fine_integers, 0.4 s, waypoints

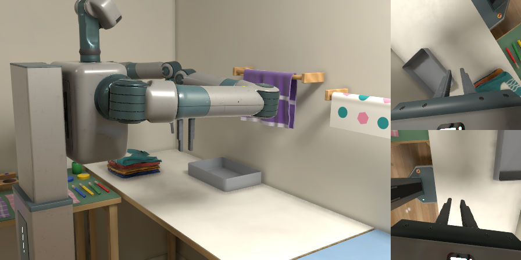R 420 25 236, -1 0 -100, 98 -19 -1, 28. L 526 261 252, 8 -4 -100, -87 49 -9, 28. Base. Camera -432 -1321 631, 54 82 -20, 83 -55 1
42035,2497,23644,-24207,-19960,167,2792,52619,26061,25204,-15544,26723,-1227,2771,0,0,0

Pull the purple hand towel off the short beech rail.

42023,2505,33583,-24205,-19955,168,2792,52659,26136,35114,-15538,26722,-1230,2771,0,-2,1
